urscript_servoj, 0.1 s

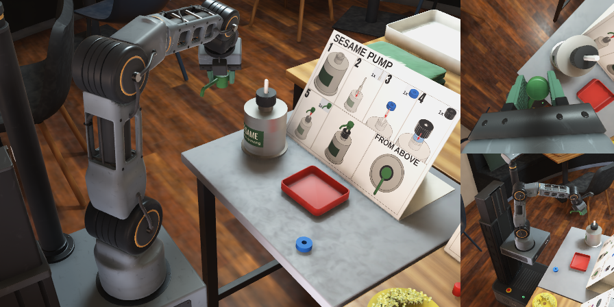R joints -29 -2 105 12 56 147, 421 236 228, 23 33 -92, 84 -55 1, 36. Torso joints 343. Base. Camera -174 -798 885, 41 69 -60, 86 -52 -1
servoj([-0.5005, -0.0318, 1.8318, 0.2180, 0.9779, 2.5624])
rq_move(157)
set_torso([0.343])
set_base([0.000, 0.000, 0.0000])

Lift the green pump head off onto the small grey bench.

servoj([-0.5203, -0.0305, 1.9661, 0.2919, 0.8755, 2.3812])
rq_move(255)
set_base([0.000, 0.000, -0.0002])
